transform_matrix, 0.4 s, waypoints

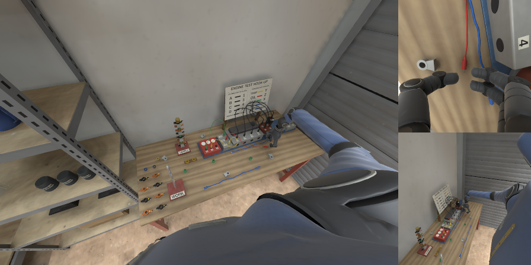R 592 -854 59, 1 0 -100, 94 -33 1, 22, tips 0 -23 159, 15 22 160, -15 22 160. Base. Camera 129 -37 1012, 62 -21 -75, -33 -94 -1
matrix: 0.329 0.944 0.006 0.592 0.944 -0.329 -0.004 -0.854 -0.002 0.007 -1.000 0.059; gripper: 0.022; thumb: 0.000 -0.023 0.159; index: 0.015 0.022 0.160; middle: -0.015 0.022 0.160
base: 0.000 0.000 0.000

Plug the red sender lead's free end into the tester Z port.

matrix: 0.345 0.939 0.005 0.595 0.939 -0.345 -0.007 -0.837 -0.004 0.007 -1.000 -0.007; gripper: 0.023; thumb: 0.000 -0.024 0.158; middle: -0.015 0.023 0.160
